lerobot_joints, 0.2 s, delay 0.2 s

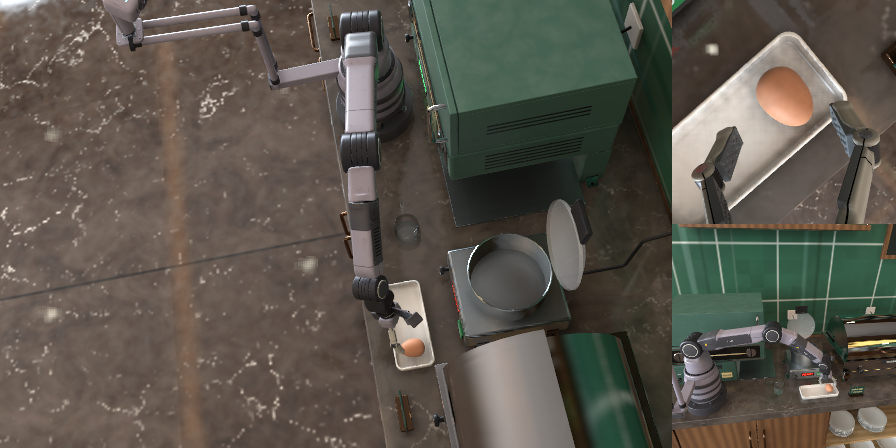R joints 8 74 55 28 39 -93, 646 -35 77, 30 25 -92, 88 -45 17, 63. Camera 1182 -20 1888, -42 -6 -91, 15 98 -14
{"j1.pos": 8.3, "j2.pos": 74.0, "j3.pos": 54.6, "j4.pos": 28.0, "j5.pos": 38.8, "j6.pos": -93.3, "grip.pos": 69}

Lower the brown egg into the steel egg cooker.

{"j1.pos": 7.3, "j2.pos": 81.4, "j3.pos": 45.5, "j4.pos": 26.8, "j5.pos": 39.8, "j6.pos": -90.9, "grip.pos": 69}
